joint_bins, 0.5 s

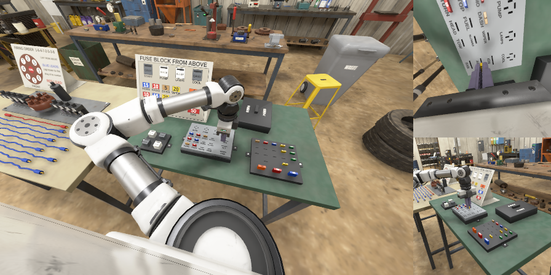R joints -69 97 80 126 78 94 33, 620 33 94, 1 0 -100, 100 -1 1, 4. Torso joints 634. Base. Camera 245 18 541, 62 15 -77, 23 -97 0

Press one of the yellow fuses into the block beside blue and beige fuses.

93 118 137 121 142 128 172 0 128 128 128 128
